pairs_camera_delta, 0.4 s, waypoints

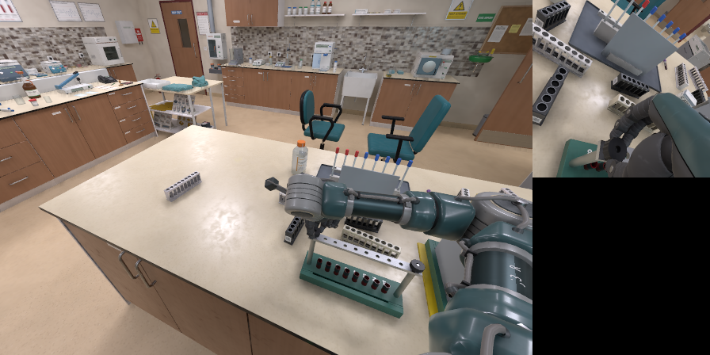R 138 147 597, 3 83 56, 67 -43 60, 20, tips 14 27 124, 24 62 125, 6 62 125, -10 43 56, -22 42 51. Base. Head -29 35. Camera 658, 0 -81 -58

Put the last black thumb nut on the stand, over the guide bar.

position x=+0 y=+0 z=+0 rotation rx=-0.3 ry=-7.7 rz=-5.5 grip=+5 thumb thumb_x=-1 thumb_y=-3 thumb_z=+0 index index_x=+0 index_y=+3 index_z=+0 middle middle_x=-1 middle_y=+3 middle_z=+0 ring ring_x=+0 ring_y=+0 ring_z=+0 little little_x=+0 little_y=+0 little_z=+0 | base forward=+1 left=+0 turn_left=+0.0 | head pan=+0.1 tilt=-0.1
